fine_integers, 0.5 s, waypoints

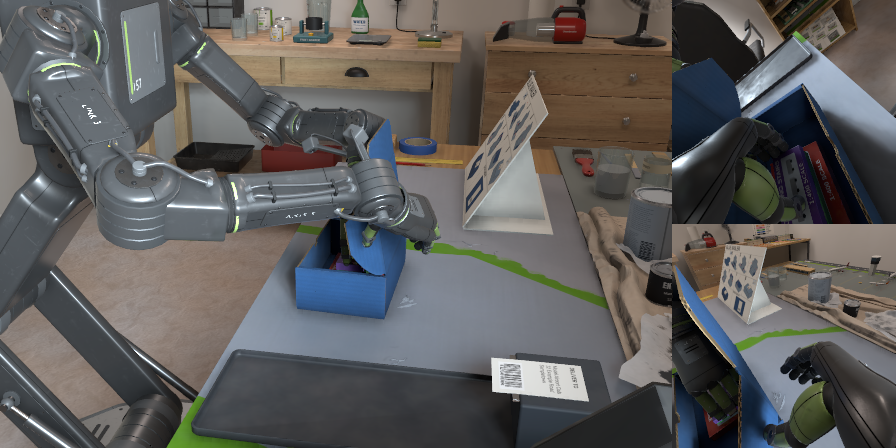R 524 -115 878, -34 56 -76, 85 52 1, 65, tips 12 7 124, 21 87 126, 4 87 126, -12 87 122, -27 89 109. L 449 13 789, 0 1 -100, -2 100 1, 58, tips 15 -11 124, 21 -84 125, 4 -83 124, -13 -85 122, -28 -88 110. Base. Camera 567 -1153 1324, -12 92 -38, 99 13 0
52369,-11484,87770,-12125,-21668,-4609,6522,1150,672,12424,2057,8699,12555,351,8690,12551,-1245,8739,12172,-2746,8938,10915,44933,1316,78860,-286,31372,99,5823,1505,-1051,12384,2100,-8429,12517,418,-8319,12404,-1284,-8535,12155,-2768,-8759,10964,0,0,0

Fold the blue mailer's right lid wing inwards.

51440,-10089,89161,-11491,-21715,-4514,6897,1892,259,12406,2050,8722,12554,354,8756,12552,-1241,8716,12172,-2703,9030,10942,44803,1513,78180,-299,31418,71,5990,1494,-1031,12422,2096,-8450,12517,401,-8470,12472,-1281,-8554,12156,-2770,-8701,10967,-36,35,-5
